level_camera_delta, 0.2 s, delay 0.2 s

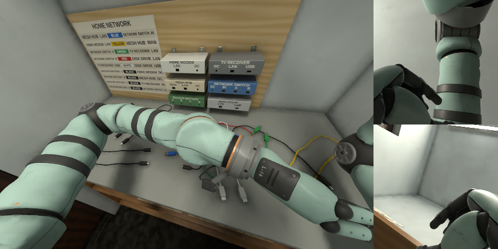R 178 -189 220, -41 -21 89, -34 -87 -36, 16, tips 12 19 105, 13 59 105, 6 36 62. L 177 202 35, 88 47 -10, -22 59 78, 16, tips 12 -19 105, 13 -59 105, 6 -36 63. Base. Head 17 27. Camera 415, -6 70 71, 100 9 0

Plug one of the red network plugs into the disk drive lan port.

R500500500500500500501t500499500i500500500m500500500 L534466614445444491501i500500500m500500500 B500500500
